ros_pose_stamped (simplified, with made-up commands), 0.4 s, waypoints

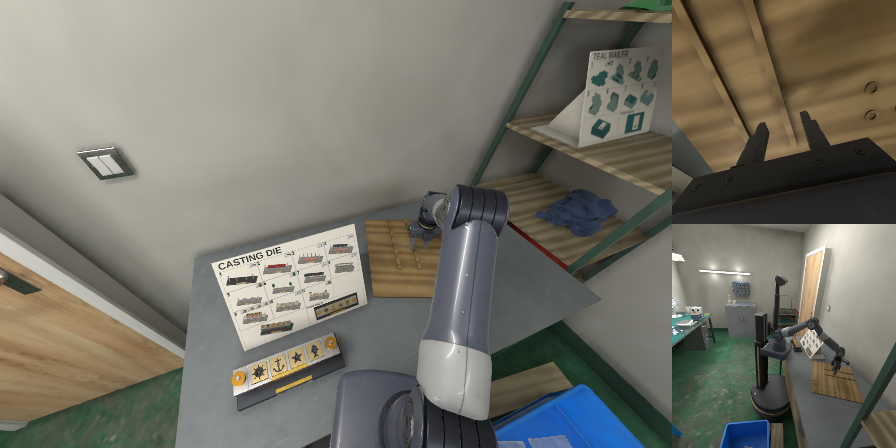R 642 -72 64, -1 0 -100, 16 -99 0, 47. Base. Head 9 45. Camera 23 166 765, 70 11 -71, 16 -99 0
pose: {position: {x: 0.6425, y: -0.0724, z: 0.0636}, orientation: {x: 0.997, y: 0.078, z: -0.006, w: 0.001}}
gripper: {position: 0.0471}
base: {forward: 0.0000, left: 0.0000, turn_left: 0.000}
head: {pan: 0.156, tilt: 0.785}

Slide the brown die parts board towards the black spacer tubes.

pose: {position: {x: 0.6180, y: -0.0698, z: 0.1190}, orientation: {x: 0.997, y: 0.078, z: -0.007, w: 0.001}}
gripper: {position: 0.1006}
